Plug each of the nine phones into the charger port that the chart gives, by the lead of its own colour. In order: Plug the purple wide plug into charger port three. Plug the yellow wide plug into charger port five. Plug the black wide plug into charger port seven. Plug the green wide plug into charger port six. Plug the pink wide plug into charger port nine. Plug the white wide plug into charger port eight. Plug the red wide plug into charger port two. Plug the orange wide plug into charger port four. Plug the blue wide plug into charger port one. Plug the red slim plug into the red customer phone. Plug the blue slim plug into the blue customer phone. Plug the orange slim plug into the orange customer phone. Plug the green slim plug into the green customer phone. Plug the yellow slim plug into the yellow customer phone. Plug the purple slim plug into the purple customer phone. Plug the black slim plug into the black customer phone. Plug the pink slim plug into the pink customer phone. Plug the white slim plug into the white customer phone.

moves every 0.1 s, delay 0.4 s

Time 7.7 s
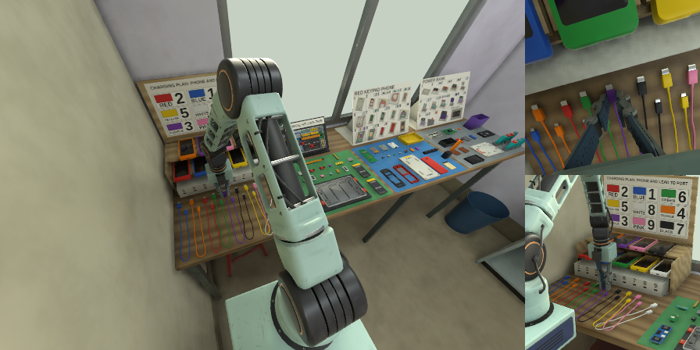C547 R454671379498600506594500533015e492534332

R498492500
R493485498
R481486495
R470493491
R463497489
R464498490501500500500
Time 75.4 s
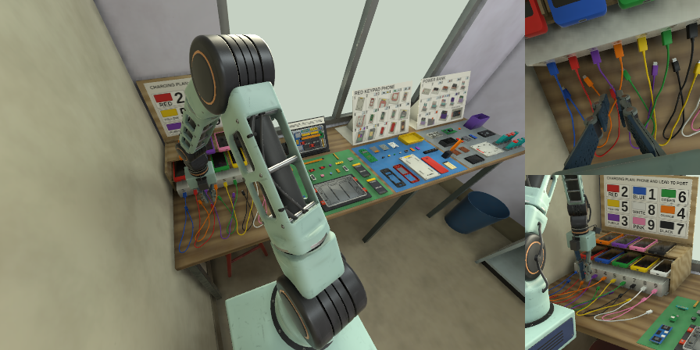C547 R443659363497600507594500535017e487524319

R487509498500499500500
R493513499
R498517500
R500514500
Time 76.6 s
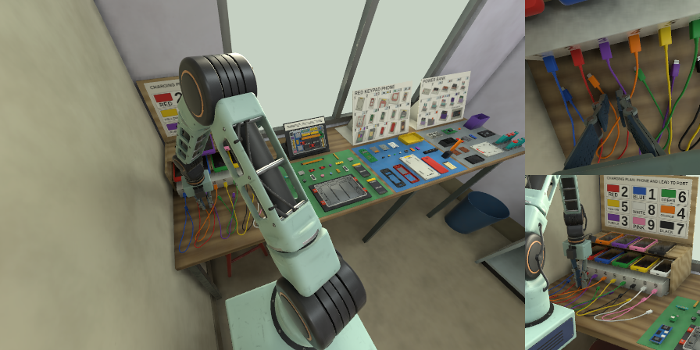C547 R438669361497600506593500538017e482530322

hold
R493500499500501500500
R485500498500502500500
R483500500500502500500
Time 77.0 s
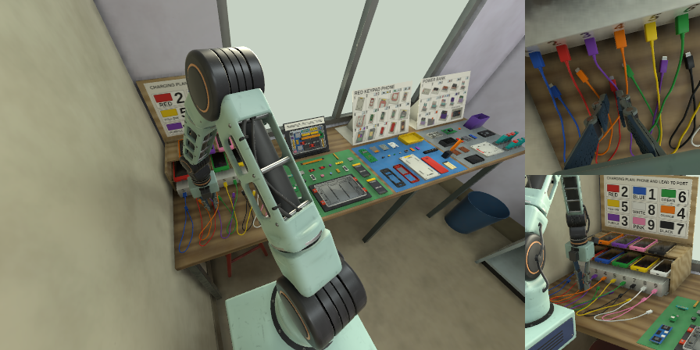C547 R443669360497600506593500538017e484528322

R486500503500502500500
R489501506500502500500
R492501508500502500500
R496500506
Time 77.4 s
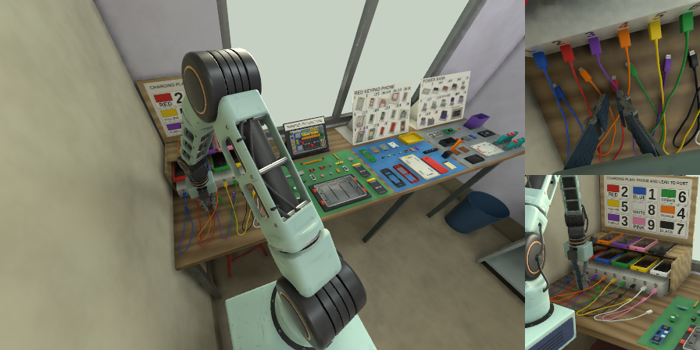C547 R441669360497600506593500536017e482529321

hold
R500500500
hold
R501499500
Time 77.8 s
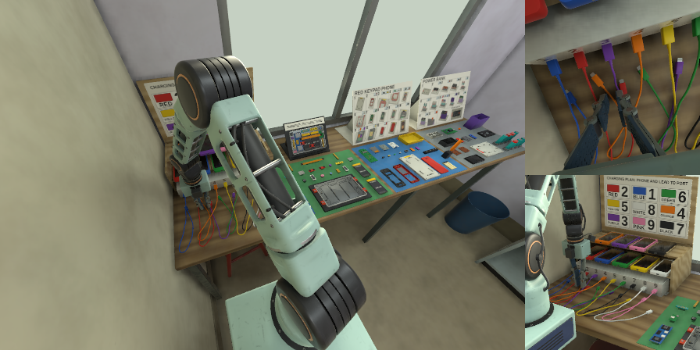C547 R436669362498600506594500533017e479531322

R503495501
R505490502
R504488502
R503488501
R501493501
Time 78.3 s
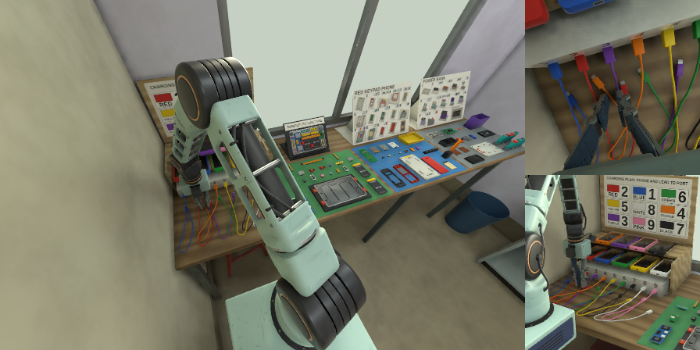C547 R436669362498600506594500533017e479531322

hold
R500500500
hold
R500500500500500500496
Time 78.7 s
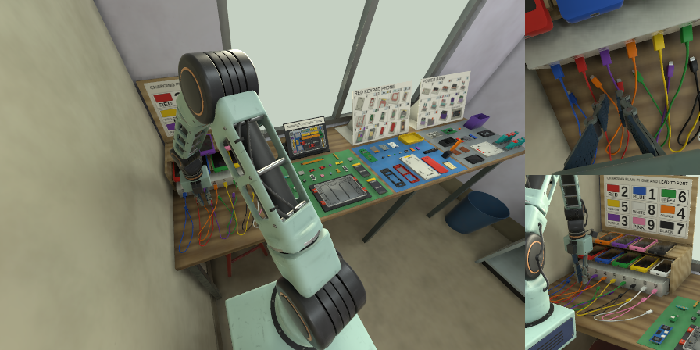C547 R437664363498600506594500533017e482528321

R501501502500498500500
R502502504500495500500
R502502504500494500500
R502502504500494500500
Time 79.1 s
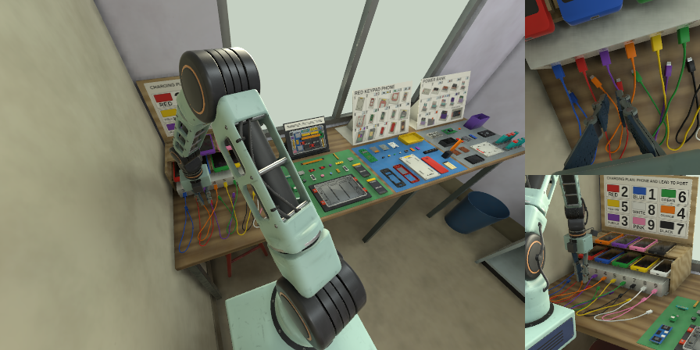C547 R437663363498600506594500533017e482528320

R502502504500494500500
R503502504500495500500
R502502503500495500500
R501503502500494500500
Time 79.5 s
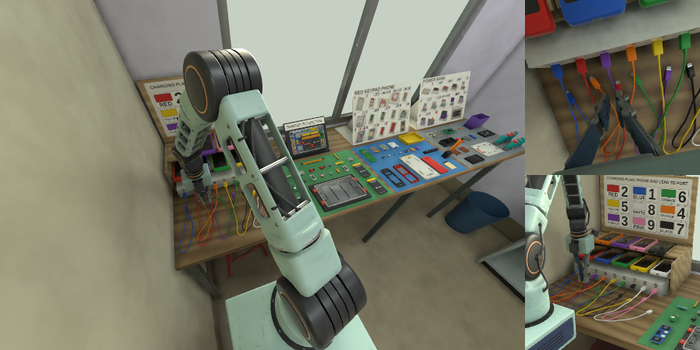C547 R438664364498600506593500537013e483528322

R501505502500494500500
R502507503500495500500
R502509502500496500500
R501509501
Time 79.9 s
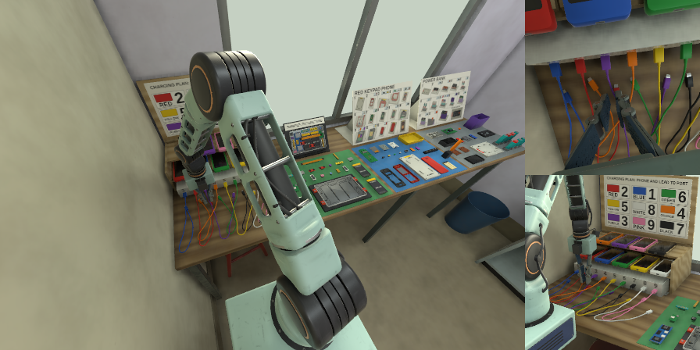C547 R439665366497600506589500545013e485529324

R500505500
hold
R500500500501500500487
hold
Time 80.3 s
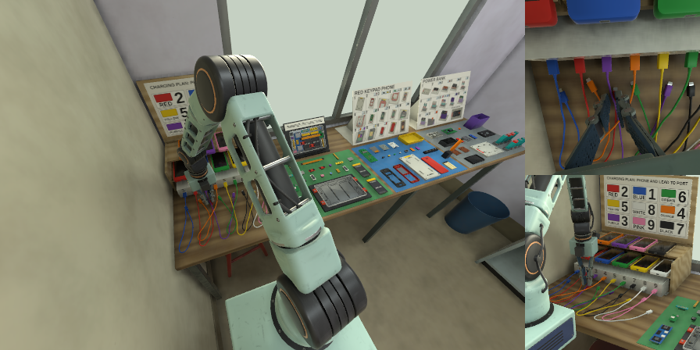C547 R439667367497600505585500552013e485531326

hold
hold
hold
hold
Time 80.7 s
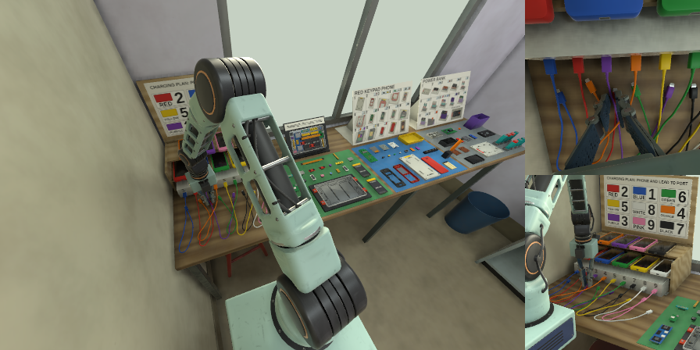C547 R439669367496600506585500553013e485532326

hold
hold
R501498501500499500500
R501495501500497500500
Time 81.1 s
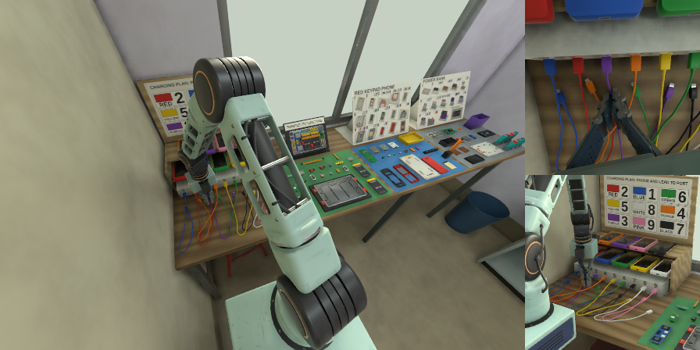C547 R440669367496600506585500553003e484532326

R502494502500496500500
R502494502500496500500
R501495502500497500500
R501497502500497500500
R500498502500496501500
R501498502500496501500
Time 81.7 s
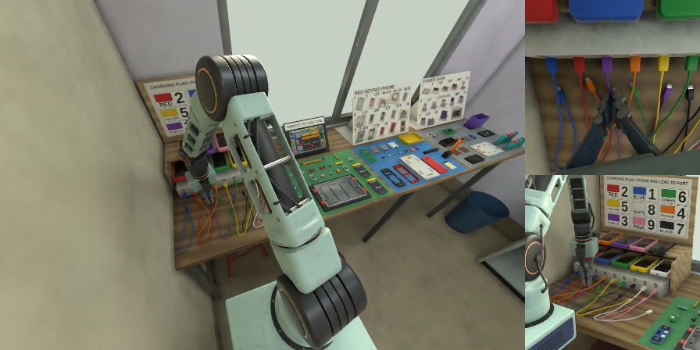C547 R440667368496600506583500556003e486531326

R501498502500496500500
R501498502500497500500
R501498501500497500500
R501498501500496500500
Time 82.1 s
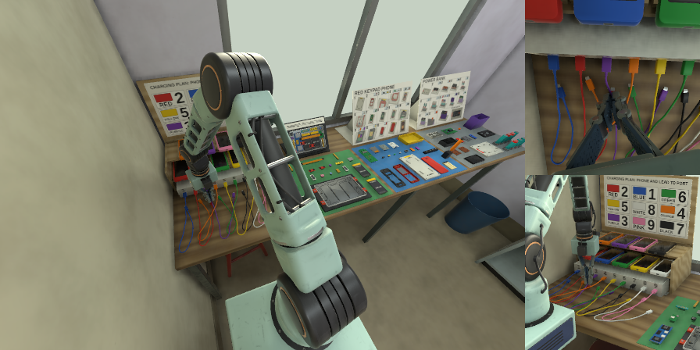C547 R441666368496600505580500560003e488530327

R501498501500496500500
R501498501500497500511
hold
hold
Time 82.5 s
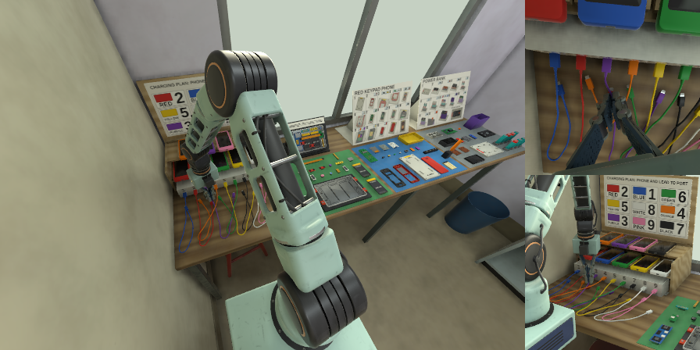C547 R441665369495600505576500565003e489530327

hold
hold
R500500500500502500500
R500499500500504500500
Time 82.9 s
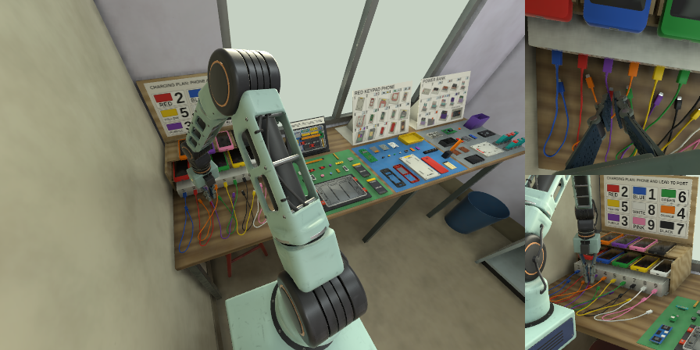C547 R442664369495600505573500568013e490530327

R500499499500504500500
R500499499500504500500
R500499499500505500500
R499498499500505500500
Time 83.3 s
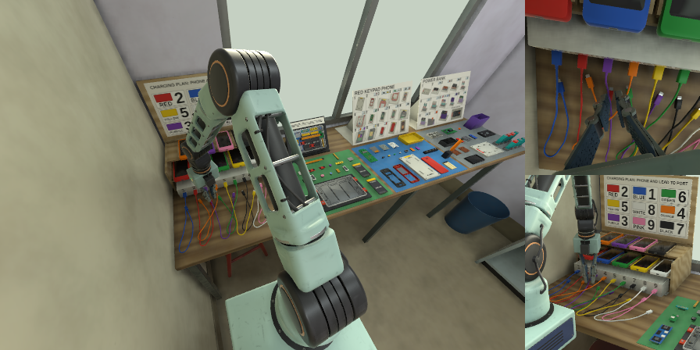C547 R442664369495600505574500567014e490530327

R499498499500504500500
R500499500500504500500
R500499500500505500500
R500499499500504500500
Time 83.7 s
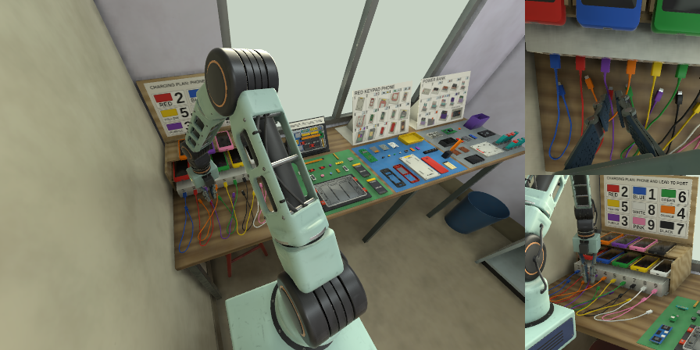C547 R442664369496600505578500563014e489529326

R500499499
R500500500500501500500
hold
hold
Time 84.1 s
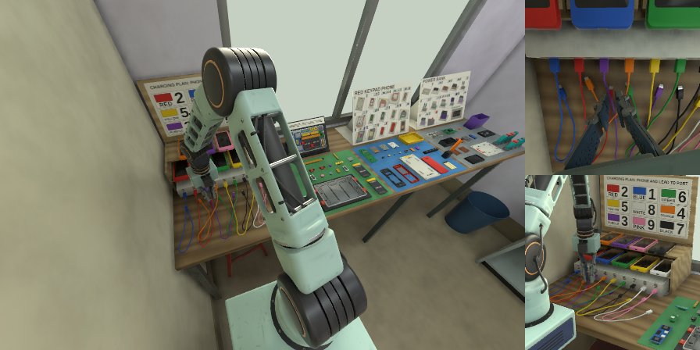C547 R442663368496600505583500557014e489529325

R497500497500504500500
R493500493500508500500
R491500491500511500500
R490500491500512500500
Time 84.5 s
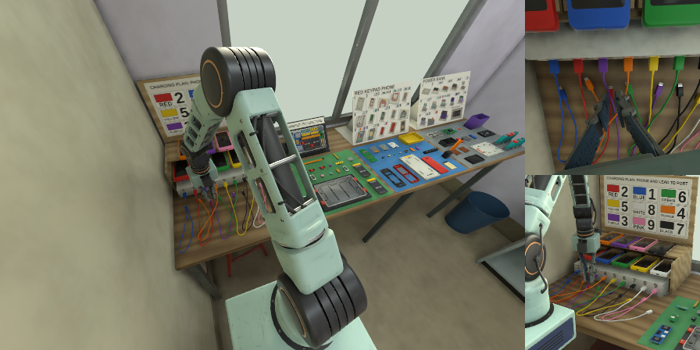C547 R442663368496600506584500554014e488528325

R491500491500512500500
R493500493500510500500
R495500495500507500500
R497502497500504500500
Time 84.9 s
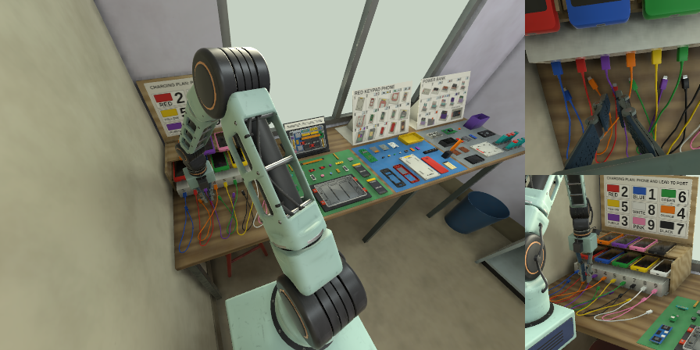C547 R439663366497600506589500545014e485528323

R498509498
R499515499
R499513500
R501508501
